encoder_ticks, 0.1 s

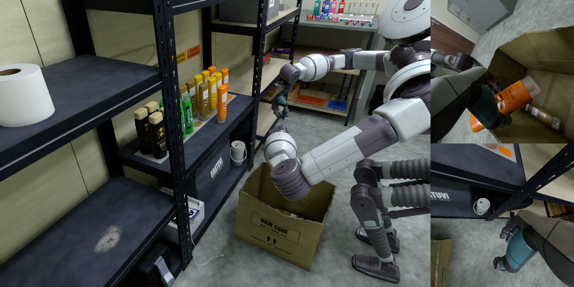R joints 106 57 -76 117 60 -96 91, 670 -256 581, -38 13 -91, 73 -56 -39, 53, tips 21 21 153, 30 94 154, 6 95 155. L joints 92 31 -85 103 85 -97 -148, 502 26 379, -11 -33 -94, 83 -55 10, 56, tips 22 -20 153, 30 -96 154, 6 -97 154. Torso joints 165. Base. Camera 350 1212 1339, 38 -74 -55, -89 -46 0
3258,2698,1184,3375,2735,955,3083,53,21,21,153,30,94,154,6,95,155,3090,2398,1077,3219,3015,944,363,56,22,-20,153,30,-96,154,6,-97,154,165,0,0,2048

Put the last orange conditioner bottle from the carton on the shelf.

3245,2705,1208,3351,2829,897,3206,55,21,21,153,30,95,154,6,95,154,3100,2359,1128,3180,3087,951,367,41,24,-55,145,30,-72,149,6,-84,151,165,0,0,2048
